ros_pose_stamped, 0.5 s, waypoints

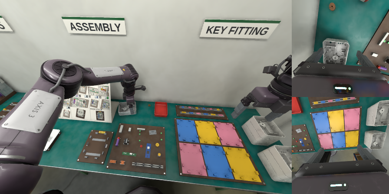R 413 -357 305, 0 0 -100, 0 -100 0, 110. L 616 159 60, 1 0 -100, -97 -24 -1, 110. Base. Camera 137 7 645, 70 8 -71, 11 -99 0
right_pose: {position: {x: 0.4128, y: -0.3573, z: 0.3049}, orientation: {x: -1.000, y: 0.000, z: 0.001, w: 0.001}}
right_gripper: {position: 0.1100}
left_pose: {position: {x: 0.6164, y: 0.1592, z: 0.0603}, orientation: {x: -0.788, y: 0.616, z: -0.002, w: 0.002}}
left_gripper: {position: 0.1100}
base: {forward: 0.0000, left: 0.0000, turn_left: 0.000}

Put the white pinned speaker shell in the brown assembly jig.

right_pose: {position: {x: 0.4128, y: -0.3568, z: 0.3050}, orientation: {x: -1.000, y: 0.000, z: 0.001, w: 0.000}}
left_pose: {position: {x: 0.6251, y: 0.1960, z: 0.0612}, orientation: {x: -0.782, y: 0.623, z: -0.004, w: -0.001}}
